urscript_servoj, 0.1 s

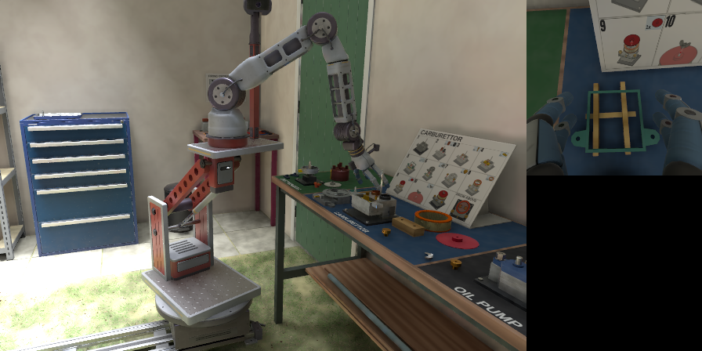R joints -39 52 118 -42 -24 104, 625 419 58, 18 50 -85, 94 -35 0, 117, tips 18 -66 146, 18 67 147, -18 67 147, -18 -67 147. Torso joints 520. Base. Camera 1515 -885 473, -75 62 -25, 63 77 1
servoj([-0.6840, 0.9003, 2.0566, -0.7409, -0.4119, 1.8141])
rq_move(18)
set_thumb([0.018, -0.066, 0.146])
set_index([0.018, 0.067, 0.147])
set_middle([-0.018, 0.067, 0.147])
set_ring([-0.018, -0.067, 0.147])
set_torso([0.520])
set_base([0.000, 0.000, 0.0000])

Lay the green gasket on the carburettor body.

servoj([-0.6833, 0.9200, 2.0484, -0.7272, -0.4213, 1.7980])
rq_move(19)
set_index([0.018, 0.067, 0.146])
set_middle([-0.018, 0.067, 0.146])
set_ring([-0.018, -0.067, 0.146])
